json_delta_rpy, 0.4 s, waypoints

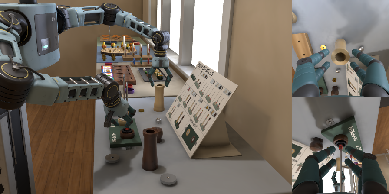R 413 -73 103, 14 63 -76, -98 22 0, 22, tips 18 -19 131, 19 19 131, -19 19 131, -19 -19 131. L 523 331 142, -1 0 -100, 99 13 -1, 53, tips 19 35 131, 19 -34 131, -19 -34 131, -19 34 131. Base. Camera 606 -1130 542, -10 95 -31, 99 11 1

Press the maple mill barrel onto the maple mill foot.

{"right": {"position": {"x": 0.1, "y": -0.1, "z": -0.1}, "thumb": {"thumb_x": 0.0, "thumb_y": -0.4, "thumb_z": 0.0}, "index": {"index_x": 0.0, "index_y": -0.3, "index_z": -0.1}, "middle": {"middle_x": 0.0, "middle_y": -0.2, "middle_z": -0.2}, "ring": {"ring_x": 0.0, "ring_y": 0.3, "ring_z": 0.2}}, "left": {"position": {"x": 0.1, "y": -0.1, "z": -10.7}, "rotation": {"roll": 0.0, "pitch": -0.2, "yaw": 0.0}, "grip": 0.48, "thumb": {"thumb_x": 0.0, "thumb_y": 0.2, "thumb_z": 0.0}, "index": {"index_x": 0.0, "index_y": 0.3, "index_z": 0.0}, "middle": {"middle_x": 0.0, "middle_y": -0.3, "middle_z": 0.0}, "ring": {"ring_x": 0.0, "ring_y": 0.2, "ring_z": 0.0}}, "base": {"forward": 0.0, "left": -0.1, "turn_left": 0.0}}
